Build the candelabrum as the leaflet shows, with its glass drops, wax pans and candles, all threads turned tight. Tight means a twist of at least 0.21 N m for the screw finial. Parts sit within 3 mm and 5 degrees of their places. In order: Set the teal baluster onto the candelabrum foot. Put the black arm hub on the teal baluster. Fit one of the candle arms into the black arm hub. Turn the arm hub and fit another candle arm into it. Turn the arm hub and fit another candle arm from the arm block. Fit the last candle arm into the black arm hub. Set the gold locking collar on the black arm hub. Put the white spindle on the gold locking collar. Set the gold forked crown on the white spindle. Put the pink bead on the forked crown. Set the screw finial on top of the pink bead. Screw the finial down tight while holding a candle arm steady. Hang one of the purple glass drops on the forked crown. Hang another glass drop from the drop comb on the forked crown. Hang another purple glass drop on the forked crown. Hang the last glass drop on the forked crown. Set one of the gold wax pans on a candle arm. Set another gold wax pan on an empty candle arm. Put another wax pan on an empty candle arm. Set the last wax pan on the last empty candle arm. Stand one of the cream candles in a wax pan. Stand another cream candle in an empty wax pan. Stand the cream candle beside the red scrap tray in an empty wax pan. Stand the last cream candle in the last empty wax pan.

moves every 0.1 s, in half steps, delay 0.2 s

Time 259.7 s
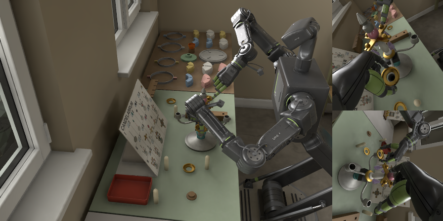C535 R562708585456586525450500413072t515488623i515606624m506544574r490540566l478539560e599651670 L538731548516599500503500400035t514488625i515421625m506455563r490458556l478458551e575710472

L502508501
L502510501
L504510502
L504508502t502485498
L502508501
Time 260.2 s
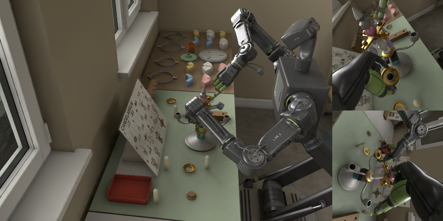C535 R562708585456586525450500413072t515488623i515606624m506544574r490540566l478539560e599651670 L538734548516599500503500400035t513488624i515421625m506455563r490457556l478458551e576711471

L501508503
L501508503
L502506501
hold
hold
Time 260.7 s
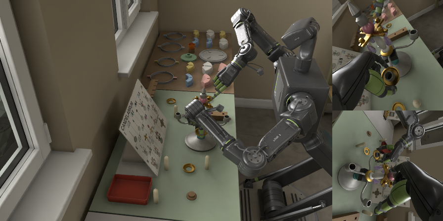C535 R562708585456586525450500413072t515488623i515606624m506544574r490540566l478539560e599651670 L538737548516599500503500400035t514488624i515421625m506455563r490457556l478458551e576713471

R503496521497500496500t500505502i500495502 Lt501488499i501511499
R502492546496502494500t500512502i500489502 L502498501t500496500i500504500
R501494577493504492500i500489501e549528576 Lt500501500i500499500
R500500597492504489500t500511500i499489500 L503496504t500503500i500497500
R501512604491504487500i499497500 L496490503t500505500i500495500
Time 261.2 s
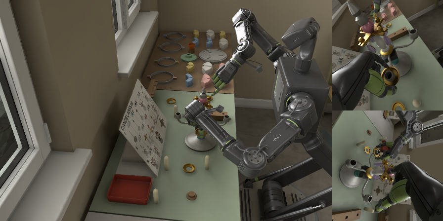C535 R562708591459588524449499414061t515494625i516597626m506544574r490540566l478539560e602653675 L538737548516599500503500400036t515488624i515420625m506455563r490457556l478458551e577713471

R500526601491504487500i500497500 L484490501501502503500t500508500i500491500m500501505r500500503l500502504
R500540594493504487500t500494499i500498500 L461512498499502506500t500506500i500493500m500502507r500501504l500501503
R501552588493504487500t500500501i501491500m500500499r500500499l501500499 L440542494500500509500t501503500m500502508r500502507l501502506
R501560583493504487500t500503500i500499500m500500501r500501500l501500500e564560546 L437562486500498509500m500500506r500501504l501501503e493514514
R500564580493504487500t500511500i500495501m500500499r500500499l501500498 L446566475499500511500t500499500m500499504r499499503l500500502
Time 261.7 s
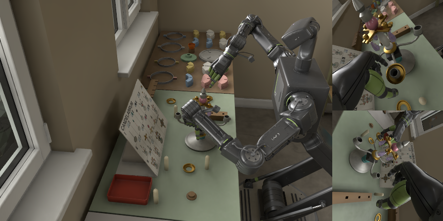C535 R562713615469593518446498416050t515502625i515590626m506544574r490540566l478539560e619669697 L534737548513599500502500400047t514496624i515411625m506457567r490458559l478460553e575713473

R501564577493502487500t500515499i500492500m500500497r500500497l500500497 L469566455499500511500r500500502l500500502
R501566579493504487500t500497500i500501500m500500501r500500501l500500501 L492566440501500512500r500500502
R499566578494504490500t500494499i500507499m500500502l500500502 L510562431501500512500m500500501
R500566576494504490500r500500502l500500502 L520558434500500509500r500501501l500500502
R500566576493504487500 L516550454499500506500r500501501
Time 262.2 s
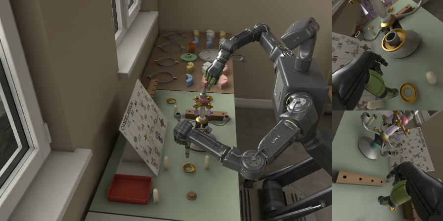C535 R562733639482598511443498418039t515509625i515583626m506544573r490540565l479539559e636684707 L522757537504600500502500400047t515496624i515410625m506456574r490459564l478461558e578718472

R501566579493504487500t500499500i500501500 L508540475
R498566580492502489500 L504522493r500500501l501500500
R500568580492502489500 L501506498
R501566579495504488500
R501564572495504488500 L503498499
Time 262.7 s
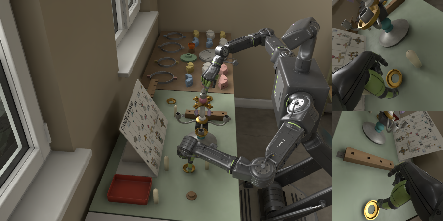C535 R561752660493600503440498420048t515504624i515590625m506544575r490540566l479539560e646692709 L525768529500600500502500400047t515496624i515410625m506456574r490460566l479461560e586721465

R499556551495502493500
R500546527
R502524510501500498500
hold
hold
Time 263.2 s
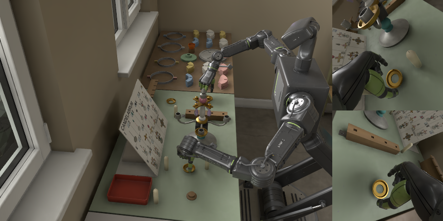C535 R561767674500600498439499421048t515504624i515590625m506544575r490540566l479539560e644696709 L525768529500600500502500400047t515496624i515410625m506456574r490459566l479461559e586721465

R501498498
hold
hold
R501498498e498492499 L501498498e500500500
R500498496 L499498497e498496499
hold
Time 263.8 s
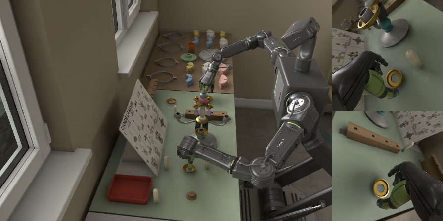C535 R561768674501600499438500421048t515504624i515590625m506544575r490540566l479539560e644696709 L525768529500600500502500400047t515496624i515410625m506456574r490459566l479461559e586721465

hold
hold
R503512499 L501514498
R503526499 L502528496
R500526500 L503528499
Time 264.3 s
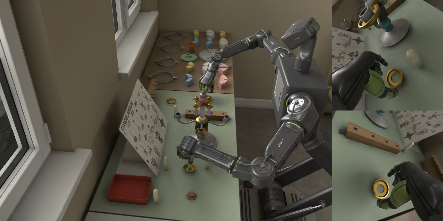C535 R561768674501600499439500421048t515504624i515590625m506544575r490540566l479539560e643695709 L524768529500600500502500400047t515496624i515410625m506456574r490459566l479461559e585721465

R500518500 L503518499
R503508499501500503500
L503500499
hold
hold
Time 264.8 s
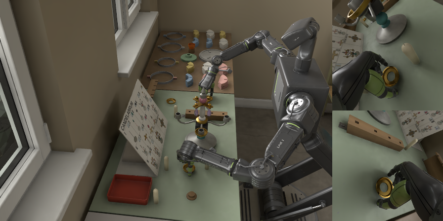C535 R561773674500600499438499421048t515504624i515590625m506544575r490540566l479539560e642696708 L524774528500600500502500400047t515496624i515410625m506456574r490459566l479461559e586723466

Rt500505500i500495500
R500500500
Rt500505500i500495500
Rt500504500i500495500
Rt500504500i500495500
Rt500504500i500495500
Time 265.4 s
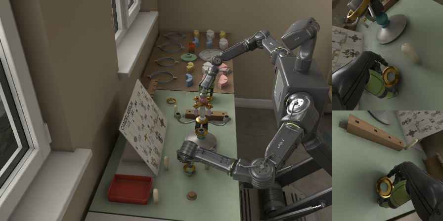C535 R561774674500600499439499421041t515508624i515585625m506544575r490540566l479539560e642696708 L524774528500600500502500400047t515496624i515410625m506456574r490459566l479461559e586723466

Rt500504500i500495500
Rt500499500i500499500
Rt500505500i500494500m500500499r500500499l500500499
Rt500511499i501489499m500500497r500500497l501500497
R501496498t501515498i502486498
R501492498m500500497r500500497l501501497
R501474494t501516498i501484497m500500497r500500497l501500497
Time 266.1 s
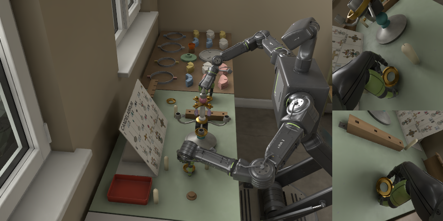C535 R561773674500600499439499421035t515512624i515579626m506544573r490540565l479539559e642696708 L524774528500600500502500400047t515496624i515410625m506456574r490459566l479461559e586723466

R498456486i501485498m500500497
R492442462m500500497r500500497l500500498
R485434436i501485498m500500497l500500498
R481430423m500500497r500501497l500500498e471476495
R481430423e463472493
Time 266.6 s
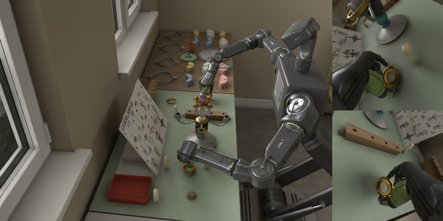C535 R560766670500600499438499421034t515513624i515579625m506544568r490540560l479539555e643695709 L525774529500600500502500400047t515496624i515410625m506456574r490459566l479461559e586723466

R481432423m500500497l500501498e460472491
R482434421e454474488
R481436419m500501498r499501499e448466483
R482440417498500499500
R481444414m500501499r500501499l500501500
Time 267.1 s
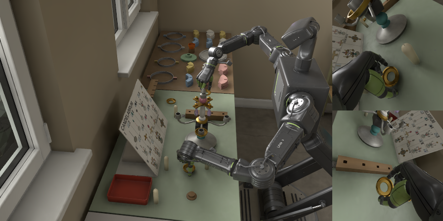C535 R555747650500600500439500421034t515513624i515579625m506544564r490541557l479540552e633688707 L524774528500600500502500400047t515496624i515410625m506456574r490459566l479461559e586723466

R478448410
R476454410
R476458410r499501499e432456452
R477460408
R479464409
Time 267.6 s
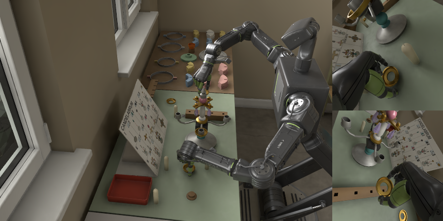C535 R549734626501600500439500421034t515513624i515579625m506545563r490542556l478541551e616678699 L524774528500600500502500400047t515496624i515410625m506456574r490459566l479461559e586723466

R483478427
R489494450 L502498501
R497506476
R501510494
hold
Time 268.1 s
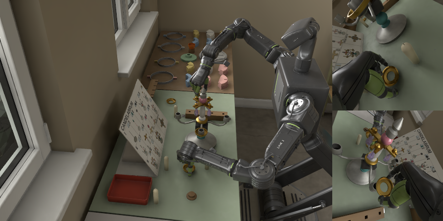C535 R543727605501600500439500421034t515513624i515579625m506545563r489543556l478541551e602670686 L524774528500600500502500400047t515496624i515410625m506456574r490459566l479461559e586723466

hold
R501498503
hold
hold
hold
R504498502
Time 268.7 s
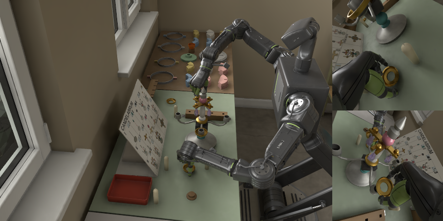C535 R543729604501600499439500421034t515513624i515579625m506545563r489543556l478541551e601670686 L524774528500600500502500400047t515496624i515410625m506456574r490459566l479461559e586723466

R503498504
R503498504
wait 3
R507500499e500492496
R510500498
R510500498
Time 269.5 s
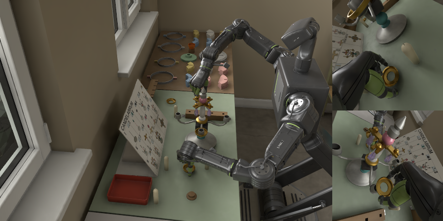C535 R543729604501600499439500421034t515513624i515579625m506545563r489543556l478541551e601671686 L524774528500600500502500400047t515496624i515410625m506456574r490459566l479461559e586723466

R509502500
R511502501
R511502501
R510502498
R510502498
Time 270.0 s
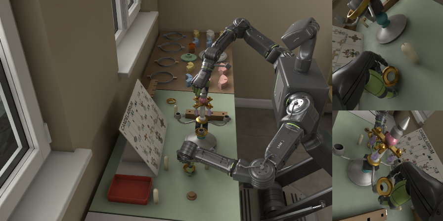C535 R545730604501600499439500421034t515513624i515579625m506545563r489543556l478541551e602669686 L524774528500600500502500400047t515496624i515410625m506456574r490459566l479461559e586723466

R506504501
R504506502
R502508501
R502508501
R502508501
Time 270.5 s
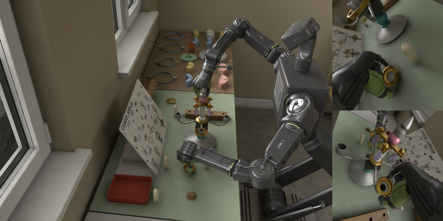C535 R546731604501600499439500421034t515513624i515579625m506545563r489543556l478541551e602670686 L524774528500600500502500400047t515496624i515410625m506456574r490459566l479461559e586723466

R502510501
R502510501
R503508499
R503508499
R502510501
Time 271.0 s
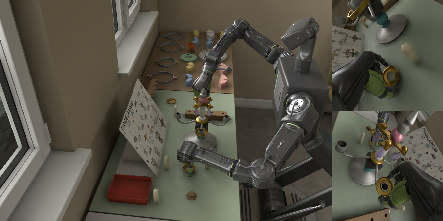C535 R546734604501600499439500421034t515513624i515579625m506545563r489543556l478541551e601671686 L524774528500600500502500400047t515496624i515410625m506456574r490459566l479461559e586723466

R502510501
R502508501
Rt500516498
hold
hold
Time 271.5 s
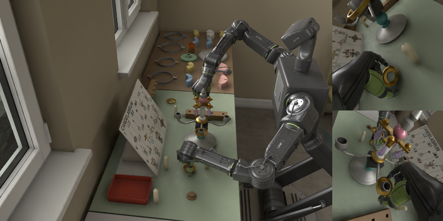C535 R546737604501600499439500421034t515513624i515579625m506545563r489543556l478541551e601672686 L524774528500600500502500400047t515496624i515410625m506456574r490459566l479461559e586723466

Rt500508499i501492499 L501498503t500496500i500505500
Rt501500500i500499500
Rt500498500i500502500 Lt500496500i500505500
Rt500496500i500504500 L502498501t500496500i500505500
Rt500491500i500510500m500499503r500499502l500500502 Lt500496500i500505500
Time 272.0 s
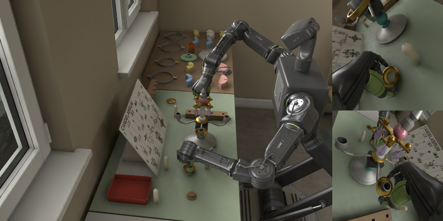C535 R546737604501600499439500421035t515512624i515579625m506545563r489543556l478541551e601672686 L524774529500600500502500400043t515493624i515414625m506456574r490459566l479461559e586723466

Rm500499506r501497503l500499504 Lt500496500i500505500
Rt500496500r500498506l500499503 Lt500496500i500505500
Ri500501500m500500506r500499504l501498504 Lt500498500i500503500
Rt500501500m500500505l501500502 Lt501493499i501508499m500500498r500500498l500500499
R502494501m500499505r500500502 Lt501487499i501513499m500500497r500500497l500500497
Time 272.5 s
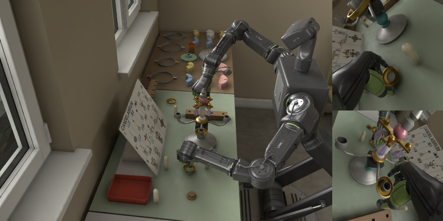C535 R546737604501600499439500421049t515503624i515590625m506544568r490540560l478540554e601672686 L524774529500600500502500400036t515489624i515419626m506456574r490459566l479461559e586723466

R498486508r500500502l500500502 Lt501486499i501514499m500500497
R489478521502502501500r500500502 L502492501t500485499i501516498m500500497r500500497l501500497
R473490549502504501500r500500502 L502474501m500500497r500500497
R458506575500506500500r500500502l501500501e518520522 L504452500t501485498m500500497l501499498
R450518587498506499500r500500502l501500501e516526522 L514430494499502502500m500500497r500500497l500500498
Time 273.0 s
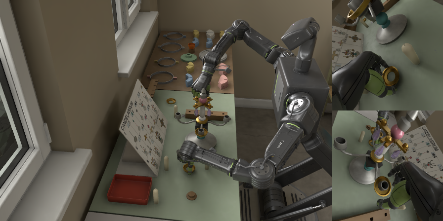C535 R546735605501600499438500421047t515504624i515589625m506543574r490540563l478540557e602672687 L524774529500600500502500400034t515488624i515420626m506456571r490460563l479460557e586723466

R450518587500506500500 L527418487500504500500
R450522585502506501500 L546414476500508500500m500500497r500499497l500500498
R451524583502506501500 L559414467500512500500
R452532581500506500500 L565414464500512500500t500485498m500500497l500499498
R453536579500506500500 L568416467501512498500m500499498r499499498
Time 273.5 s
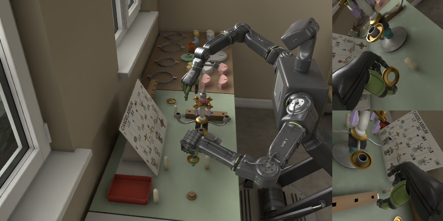C535 R531739627501600500434500425047t515504624i515589625m506543574r490540566l479539559e605679692 L530756526500600500499500400034t515488624i515421625m506456566r490460559l479460553e589716460

R453542579500508500500 L574420477501514498500
R452548577501508503500e484530492 L580424489501516498500e536458473
R454550573501506503500 L586432508500516500500m500499499r500499499l500499499e533466479
R457550572502506501500 L589444527500516500500e522478487
R457552572502506501500 L589464550499516497500e504488497
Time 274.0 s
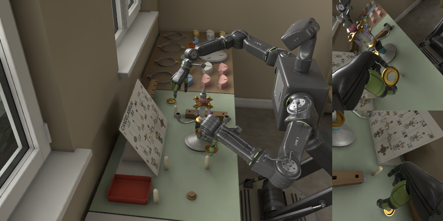C535 R518750648501600499429500429047t515504624i515589625m506543574r490540566l479539559e603689692 L549734518499600501487500401035t515488624i515421625m506455563r490458556l478459551e600705451

R460554570502506501500 L586478566499514497500
R470548550 L583488575501514498500
R486542529500502500500 L577496582501514498500
R495522511 L564498591501514498500
L547498598503514499500
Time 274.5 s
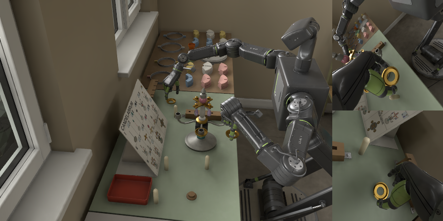C535 R507763665501600500426500432047t515504624i515589625m506543574r490540566l479539559e596700686 L570725529499600500475499403035t515488624i515421625m506454563r490457556l478458551e601703450

L516498602503514499500
L486498603500514500500
R502498501 L462498602500514500500
L450500594502512501500e432504595
L453506575502510501500e454500573
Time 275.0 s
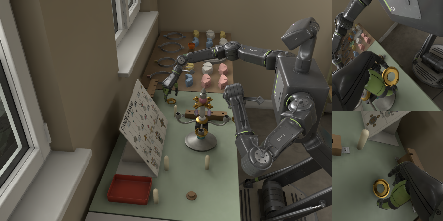C535 R506768667501600500426500433047t515504624i515589625m506543574r490540566l479539559e595702685 L580725558500600500460500408035t515488624i515421625m506454563r490457556l478458551e577709470

L464512554502508501500e471506557
L479514528
L495514506
hold
hold
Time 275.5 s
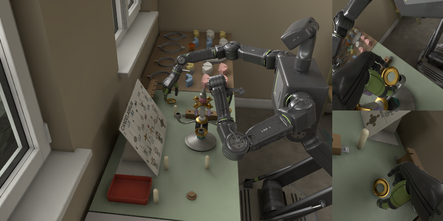C535 R506768668501600500426500433047t515504624i515589625m506543574r490540566l479539559e595702685 L570727576500600499453500412035t515488624i515421625m506454563r490457556l478458551e565710489

hold
Lt499485499r500499500
hold
hold
R502496496
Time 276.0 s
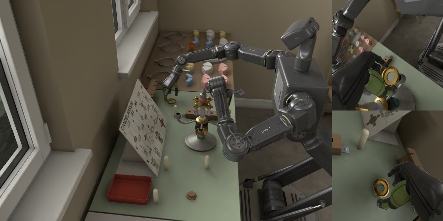C535 R506768668501600500426500433047t515504624i515589625m506543574r490540566l479539559e595702685 L569729576500600500453500412035t514488624i515421625m506454563r490457556l478458551e565711488

R501496494
hold
hold
hold
R503498499
